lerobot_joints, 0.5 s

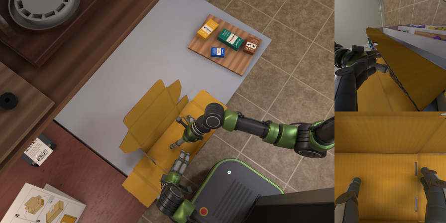R joints -19 -10 102 35 -65 91, 459 -48 769, 38 -1 -93, 5 -100 3, 126, tips 0 -75 146, 12 74 147, -12 74 146. L joints -1 -19 108 22 -73 -87, 397 56 810, 24 -87 -43, 14 47 -87, 60, tips 0 39 146, 12 -38 147, -12 -38 146. Torso joints 637. Base. Camera 330 244 1994, 18 -26 -95, -81 -59 0
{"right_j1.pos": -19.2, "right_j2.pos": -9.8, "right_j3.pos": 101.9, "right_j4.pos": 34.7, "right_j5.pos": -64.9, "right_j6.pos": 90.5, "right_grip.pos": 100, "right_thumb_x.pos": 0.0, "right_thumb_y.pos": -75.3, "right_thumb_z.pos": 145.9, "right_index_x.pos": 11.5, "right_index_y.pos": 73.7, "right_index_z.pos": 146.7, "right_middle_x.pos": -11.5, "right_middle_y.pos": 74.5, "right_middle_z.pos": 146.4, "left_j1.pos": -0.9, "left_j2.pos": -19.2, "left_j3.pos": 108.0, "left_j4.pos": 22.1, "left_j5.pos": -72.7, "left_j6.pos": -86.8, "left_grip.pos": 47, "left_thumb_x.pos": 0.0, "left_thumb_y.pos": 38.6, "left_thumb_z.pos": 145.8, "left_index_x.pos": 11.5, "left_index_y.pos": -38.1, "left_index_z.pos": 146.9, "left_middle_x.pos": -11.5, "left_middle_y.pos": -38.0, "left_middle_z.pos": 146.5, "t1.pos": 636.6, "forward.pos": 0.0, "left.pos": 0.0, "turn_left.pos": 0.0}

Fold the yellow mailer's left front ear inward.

{"right_j1.pos": -19.1, "right_j2.pos": -9.9, "right_j3.pos": 100.5, "right_j4.pos": 35.3, "right_j5.pos": -64.1, "right_j6.pos": 89.3, "right_grip.pos": 93, "right_thumb_x.pos": 0.0, "right_thumb_y.pos": -67.5, "right_thumb_z.pos": 149.1, "right_index_x.pos": 11.5, "right_index_y.pos": 73.6, "right_index_z.pos": 146.8, "right_middle_x.pos": -11.5, "right_middle_y.pos": 56.4, "right_middle_z.pos": 151.4, "left_j1.pos": -0.7, "left_j2.pos": -18.9, "left_j3.pos": 107.9, "left_j4.pos": 22.2, "left_j5.pos": -72.9, "left_j6.pos": -86.9, "left_grip.pos": 47, "left_thumb_x.pos": 0.0, "left_thumb_y.pos": 38.6, "left_thumb_z.pos": 144.8, "left_index_x.pos": 11.5, "left_index_y.pos": -38.0, "left_index_z.pos": 146.9, "left_middle_x.pos": -11.5, "left_middle_y.pos": -38.2, "left_middle_z.pos": 146.1, "t1.pos": 635.9, "forward.pos": -0.1, "left.pos": 0.2, "turn_left.pos": 0.0}
